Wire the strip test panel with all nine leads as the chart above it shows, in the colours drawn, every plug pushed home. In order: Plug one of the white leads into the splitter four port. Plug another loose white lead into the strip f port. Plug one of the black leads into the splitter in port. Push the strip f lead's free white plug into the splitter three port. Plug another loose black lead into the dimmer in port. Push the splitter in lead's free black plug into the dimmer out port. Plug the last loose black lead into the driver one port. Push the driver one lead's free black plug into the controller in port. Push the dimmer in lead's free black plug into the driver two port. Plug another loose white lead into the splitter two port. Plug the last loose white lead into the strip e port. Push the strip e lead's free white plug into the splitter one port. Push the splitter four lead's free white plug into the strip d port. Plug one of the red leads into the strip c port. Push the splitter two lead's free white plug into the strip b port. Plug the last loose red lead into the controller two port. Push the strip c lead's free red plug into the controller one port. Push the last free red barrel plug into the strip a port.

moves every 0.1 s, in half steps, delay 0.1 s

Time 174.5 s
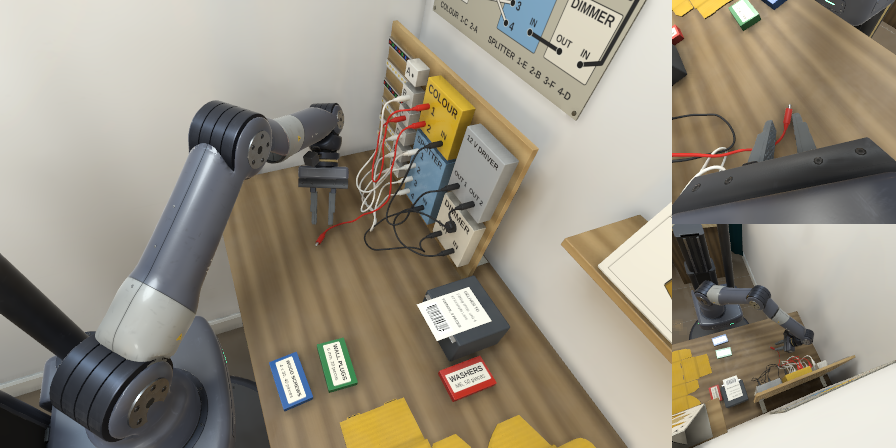C549 R493669395497576436400500504026e461588365

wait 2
R497510492
R496522484
R496528480502502500500
R498528480
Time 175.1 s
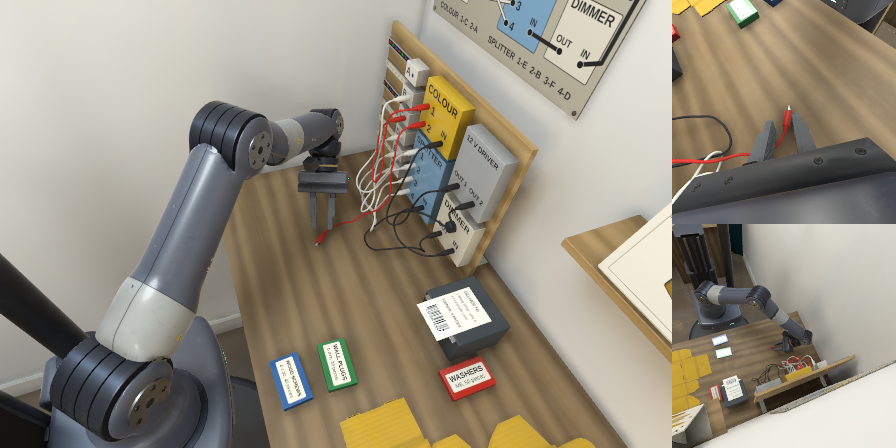C549 R493673393497576436400500504026e461588365

R498524484
R499518488
R499510494
R500504496
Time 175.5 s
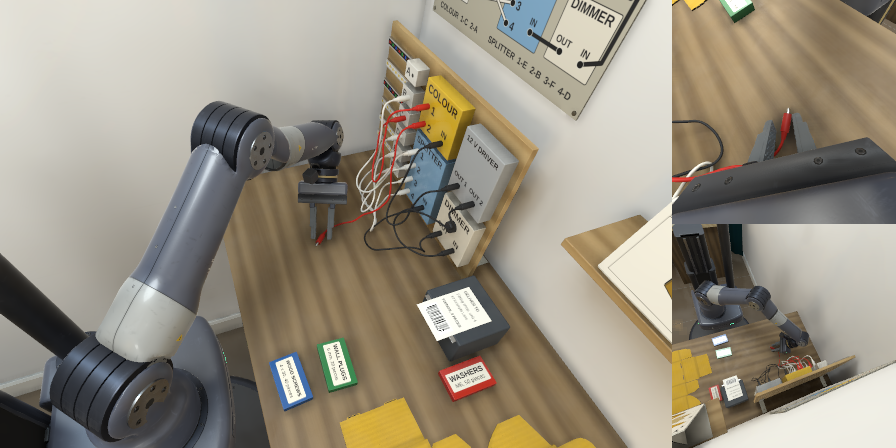C549 R493677391497577436400500505026e462588364

hold
hold
R500498498500500500474
hold
hold
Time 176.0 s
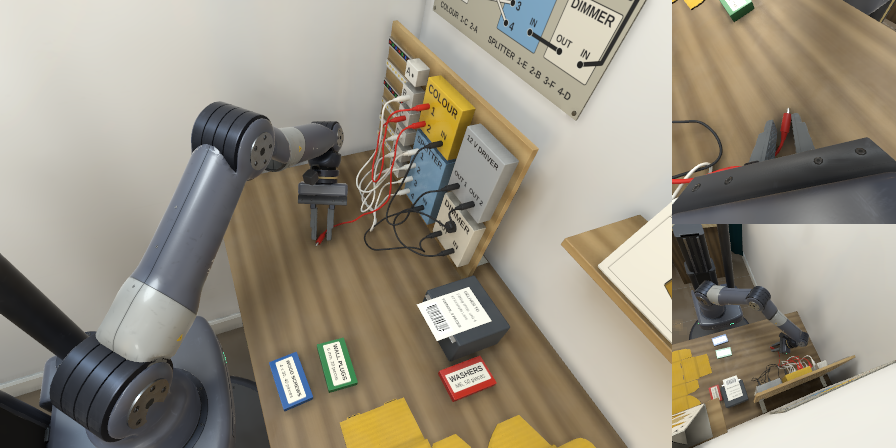C549 R493678391497577436400500505016e462589364

hold
hold
hold
R500488502
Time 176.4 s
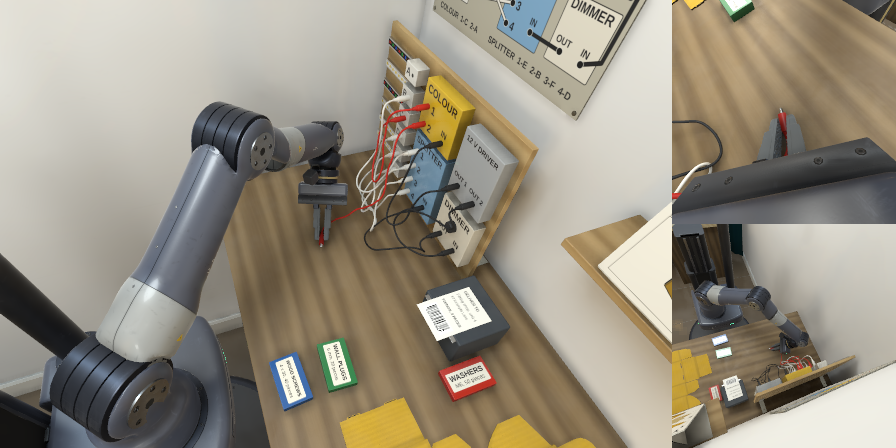C549 R493678391497577436400500505010e462589364

R499470508
R500450516500496500500
R500434524502492500500
R502420526504480500500
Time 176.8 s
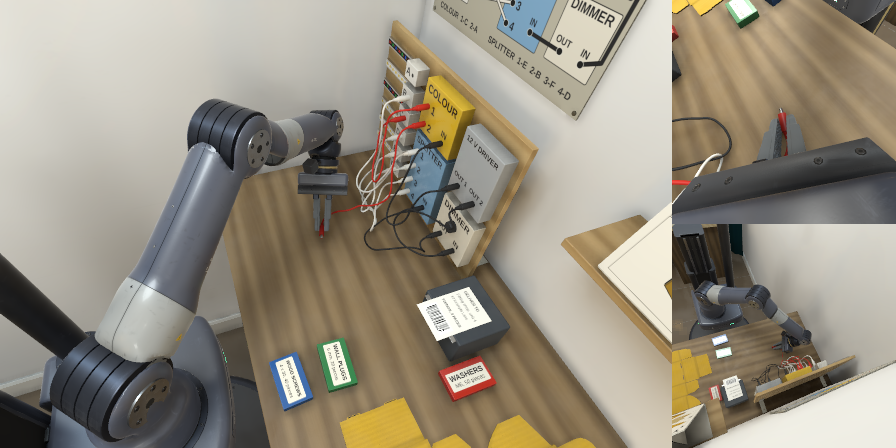C549 R493670394498577436400500503010e461587364

R504408526508462501500
R507400527510444503500
R509396527512432503500
R511392531515424505500
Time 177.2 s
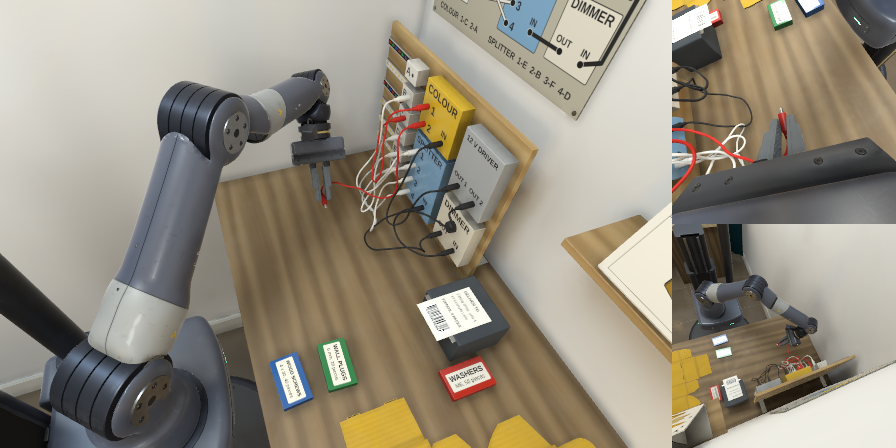C549 R494650400516581444404499471010e455578360

R515392533511420505500
R526392538507418505500
R532398541502420502500
R542402544500418498500
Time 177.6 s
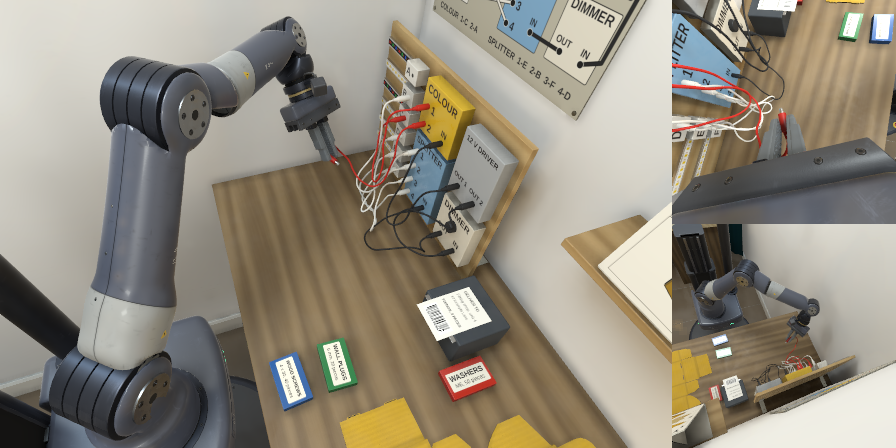C549 R499627408540586468437500422010e447565350

R551406547497418494500
R561410550497420490500
R567416554497422486500
R573428553499428486500
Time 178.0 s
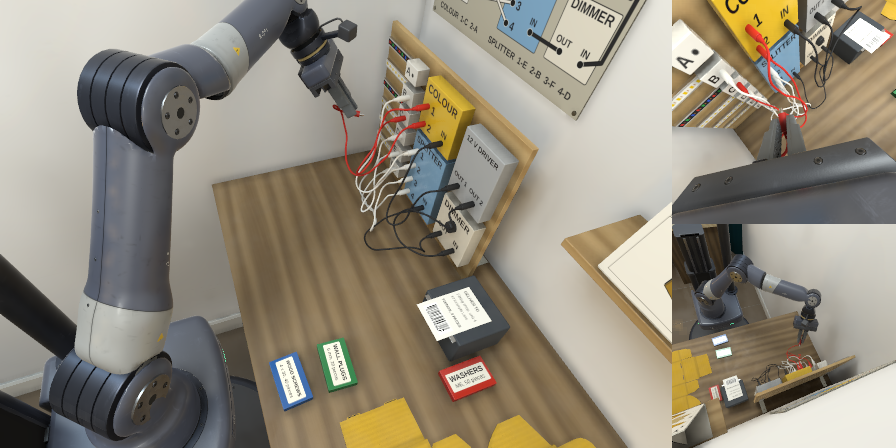C549 R510607419556583496493500400010e446560343

R581446549503440488500
R578466541503458490500
R561490526501478494500
R538500515
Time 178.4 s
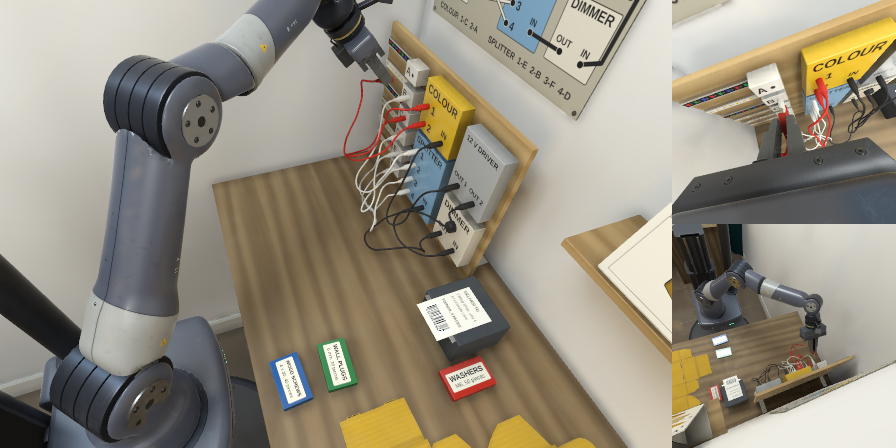C549 R526597429560578519531500405010e452562343

R516500502500498500500
hold
R500498496
hold
hold
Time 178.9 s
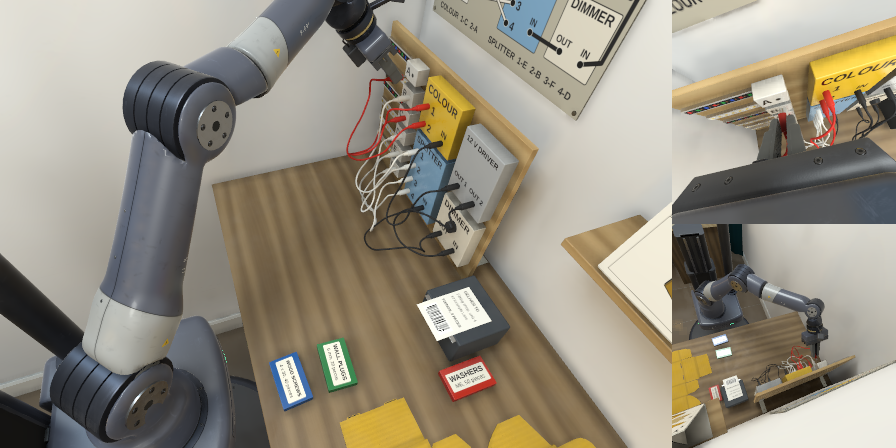C549 R530598431559578520533500406010e455564345

R506498499502500500500
R512500501504500500500
R514500503
R512498503
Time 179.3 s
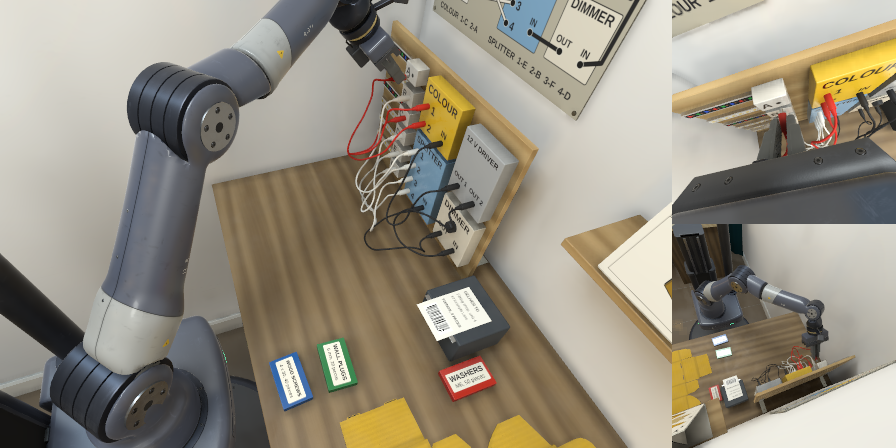C549 R532598431559578521533501406010e455565346

R512498503
R512498501
R514498501
R518500502
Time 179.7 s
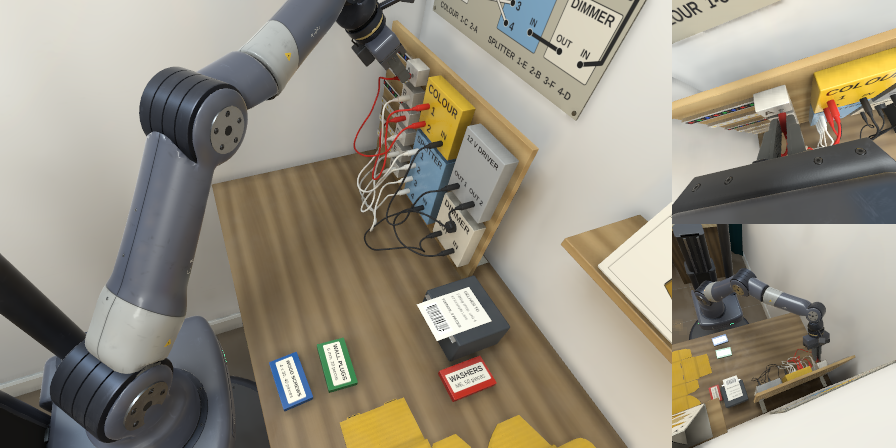C549 R534598432559578522533501406010e457567347

R522502504
R522502504
R520504504
R518506502
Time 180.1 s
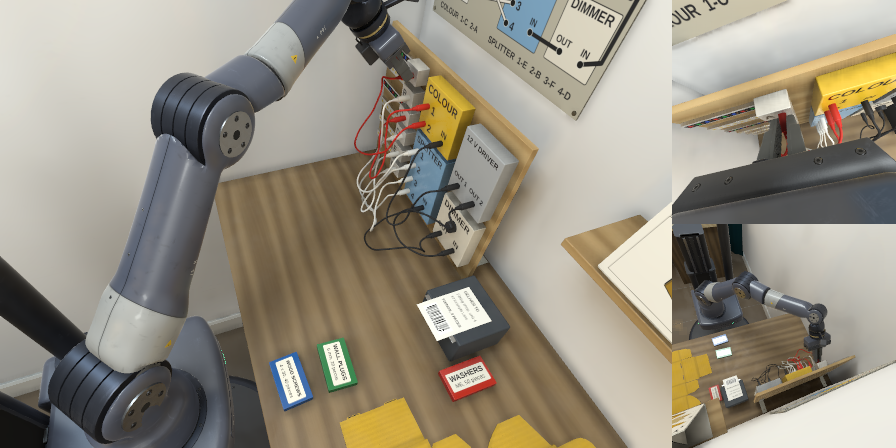C549 R535598433558579521533501406010e459570350

R508502499
R498498496
R497496494
R497496494
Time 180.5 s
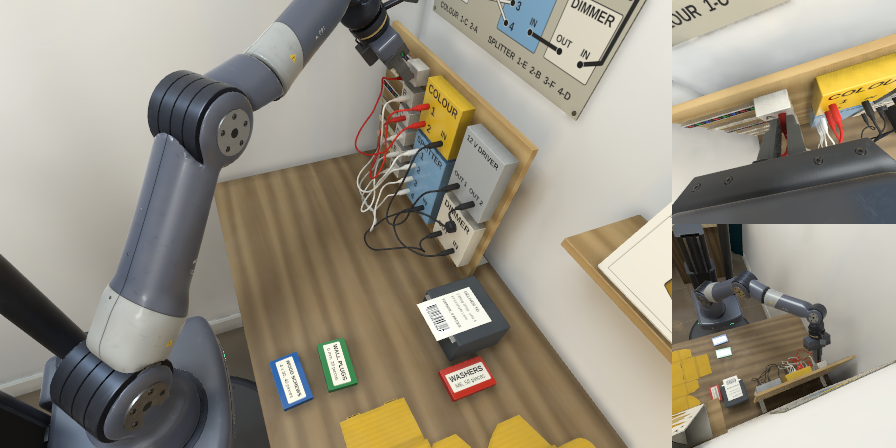C549 R536598433559578522533501406010e459569349

hold
hold
R499496494500502500521
hold
hold
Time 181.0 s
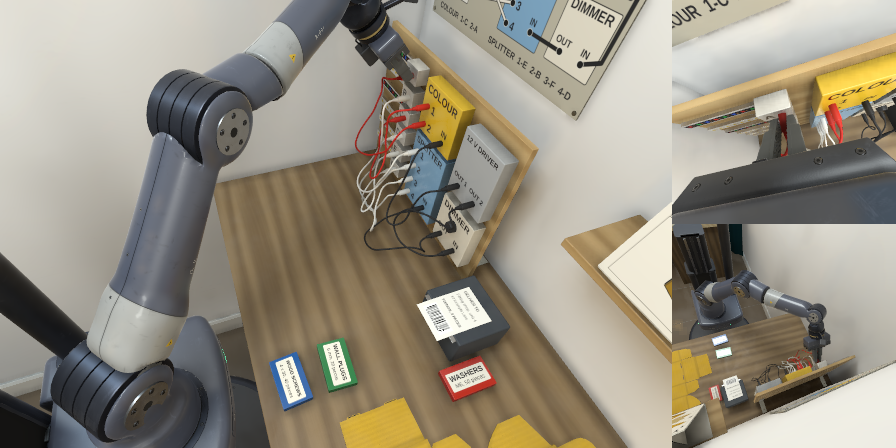C549 R536598433559578522533501405015e459568348

hold
R498498498
hold
R492492497
R483480492
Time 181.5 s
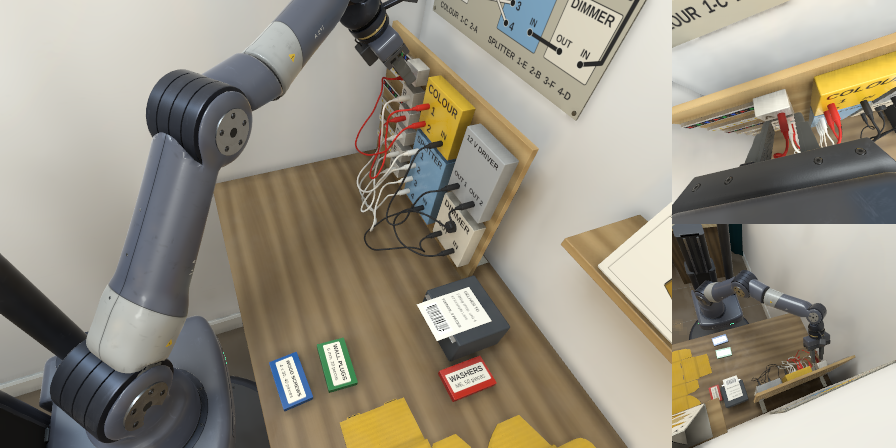C549 R535598432559578521532501405031e458568348

R466470485
R448468481
R431478476
R421500471
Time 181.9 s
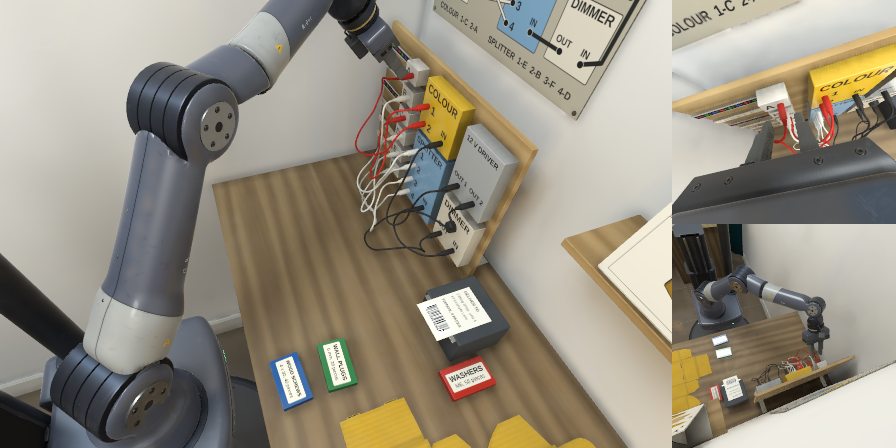C549 R529593430559578521532501405031e454564345

R417516470
R417522470500498500500
R431520474
R450514481
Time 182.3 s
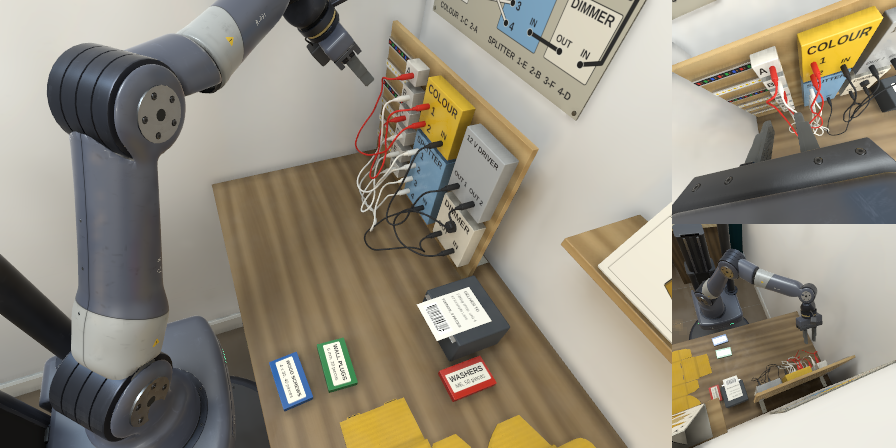C549 R512595424560577522533501406031e444554334

R473508489
R489504493
hold
hold
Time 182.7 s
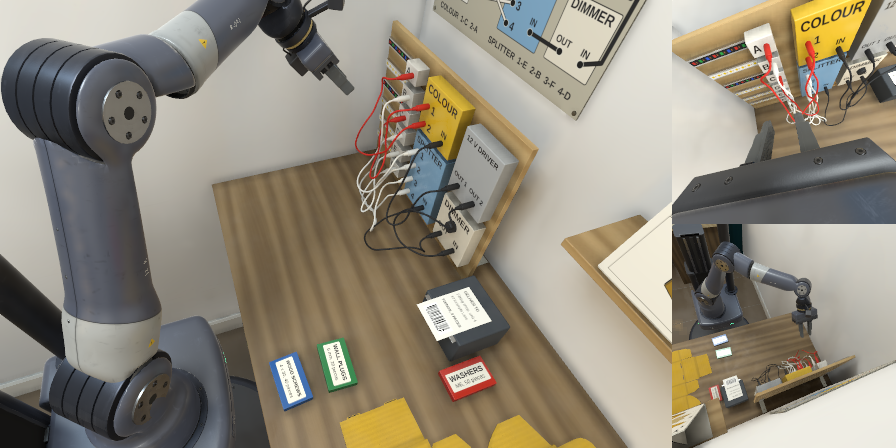C549 R505598422560577522533501406031e440551330

R500498498
hold
hold
hold
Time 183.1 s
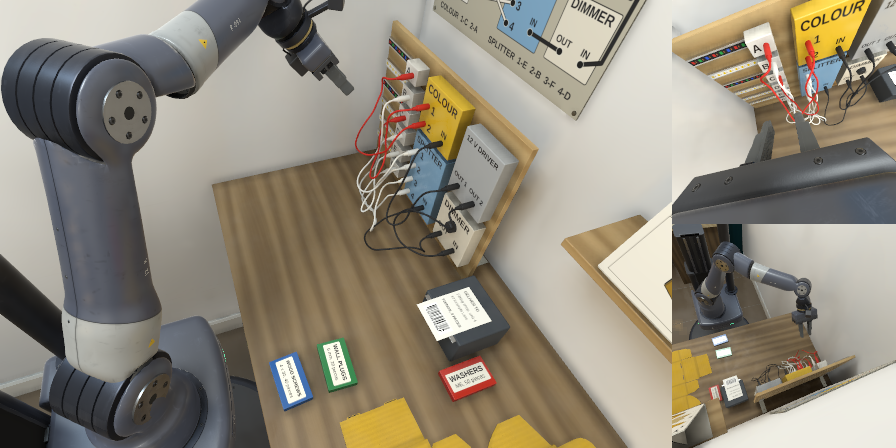C549 R505598422559577522533501406031e440551330

hold
hold
hold
hold
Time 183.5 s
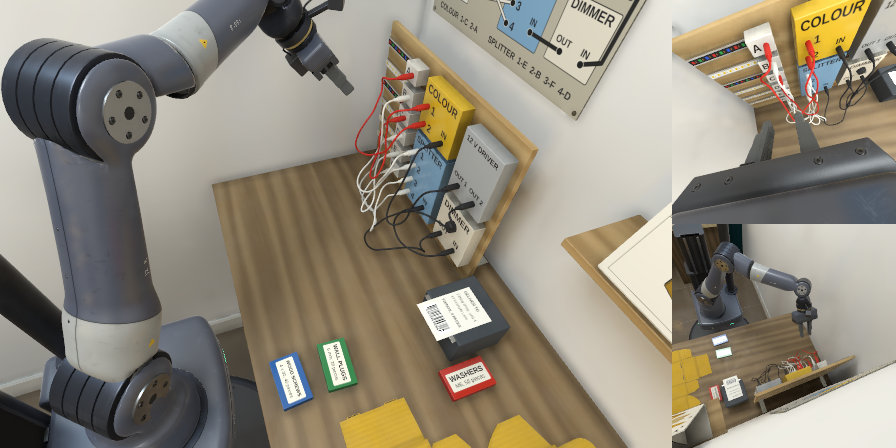C549 R505598422559577522533501406031e440551330

done
